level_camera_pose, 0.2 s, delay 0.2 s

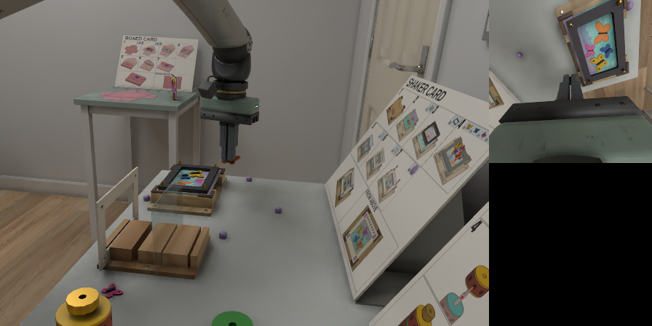R -21 254 807, 1 100 0, -93 1 38, 3. Base. Camera 342, 2 32 95, 100 -5 0
R495564452501600500407501538003 B500500500

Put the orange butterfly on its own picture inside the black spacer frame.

R490563450494600501423494563000
